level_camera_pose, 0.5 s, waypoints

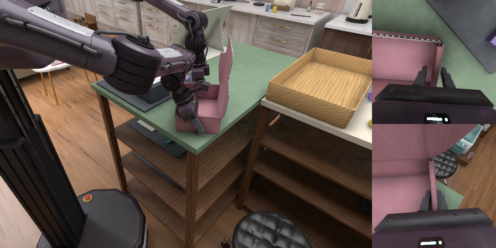R 62 523 650, 47 87 -14, -11 -10 -99, 15. L 70 502 886, 14 99 0, 9 -1 100, 36. Base. Camera 544, 1 61 79, 100 -1 0
R515631412547587486489490401015 L517626471514599500509499600036 B500500500

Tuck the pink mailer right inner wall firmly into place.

R516630413546588491489496401041 L518613473514599500508499600036
